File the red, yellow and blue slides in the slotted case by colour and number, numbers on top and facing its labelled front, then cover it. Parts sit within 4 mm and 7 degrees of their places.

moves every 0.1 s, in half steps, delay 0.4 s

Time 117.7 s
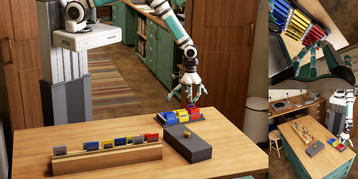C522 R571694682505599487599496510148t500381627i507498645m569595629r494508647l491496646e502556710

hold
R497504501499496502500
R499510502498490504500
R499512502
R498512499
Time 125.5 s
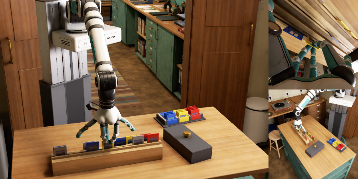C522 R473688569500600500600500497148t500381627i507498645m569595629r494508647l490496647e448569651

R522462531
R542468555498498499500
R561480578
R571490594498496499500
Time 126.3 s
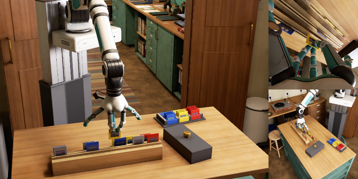C522 R482679580501600499600499498148t500381627i507498645m569595629r494508647l490496647e452555657

R574498598498496499500
R575498596496496498500
R575498596
R574498598498498499500
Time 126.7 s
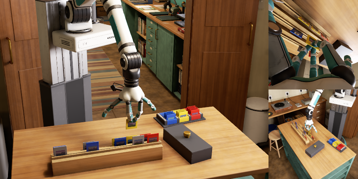C522 R499679602502600495600498500148t500381627i507498645m569595629r494508647l490496647e461544668

R573498595496496498500
R572498597497496496500
R574498598499496497500
R575498596498496499500
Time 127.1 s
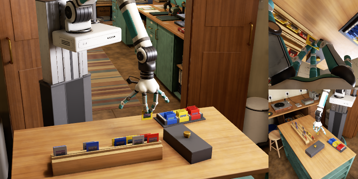C522 R515679624502600493600498503148t500381627i507498645m569595629r494508647l490496647e471539679

R573502595496496498500
R571506594
R568524591498498499500
R564542582496496498500
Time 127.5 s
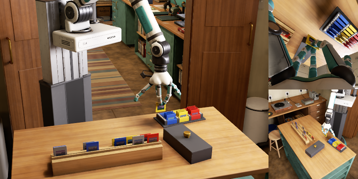C522 R532679646504599491600497506148t500381627i507498645m569595629r494508647l490496647e479537690

R543554558
R522554531
R507540513
R498520504
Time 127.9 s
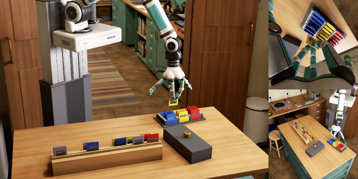C522 R549682667504599488600497508148t500381627i507498645m569595629r494508647l490496647e489539702

R496506500
hold
hold
hold
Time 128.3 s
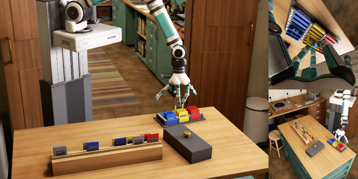C522 R555694676505599487600496509148t500381627i507498645m569595629r494508647l490496647e497549705

hold
R496496498
R495496497
hold
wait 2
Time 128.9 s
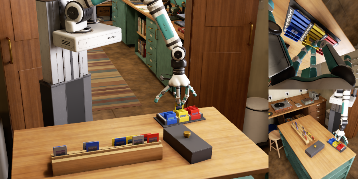C522 R555694676505599487599496509148t500381627i507498645m569595629r494508647l490496647e497549705

R500504500502498496500
R501510498
R498512499502498496500
R497512501
R496514500
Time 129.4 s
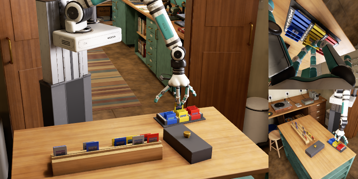C522 R555694675505599487599496509148t500381627i507498645m569595629r494508647l490496647e496549705

R498512499
R498506499
hold
R497498501
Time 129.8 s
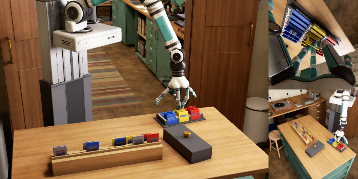C522 R555697675508599489599494511148t500381627i507498645m569595629r494508647l490496647e497551704

hold
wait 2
Ri503499500r498502500l497500500
hold
Rr498502500l497500500
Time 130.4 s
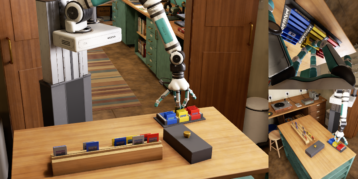C522 R555699675508599489599494511148t500381627i507498645m569595629r494508647l490496647e498552703

Ri503499500r498502500l497499500
Ri503499500r498502500l497499500
Ri504499501r498502500
Rr498503500
Rr499502500
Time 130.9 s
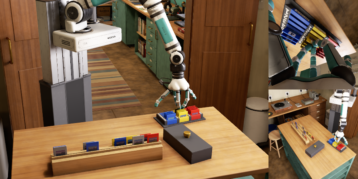C522 R555699675508599489599494511150t500381627i509497645m569595629r493510647l487496647e498552703

Rr500501500
Ri500500501
hold
hold
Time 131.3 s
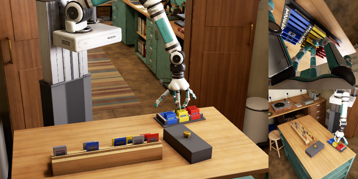C522 R555699675508599489599494511152t500381627i513496646m569595629r491512647l485495647e498552703

R497490501
R495480497
R484460483
R469442464502502501500
R447440437504504502500
R427450414504504502500
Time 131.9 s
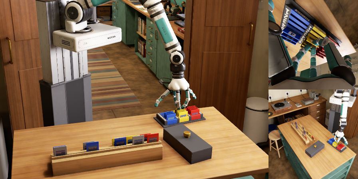C522 R555698675508599489599494511152t500381627i513496647m569595629r490514647l485495647e498551704

R419470403504504502500
R417486402504504502500
R417496402504504505500
R417498402503504504500
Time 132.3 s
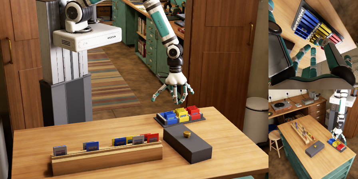C522 R547687664507599490599494509152t500381627i513496647m569595629r490514647l485495647e488541697

R417498402504504502500
R417498402504506502500
R418498400503506504500
R417498402503504504500
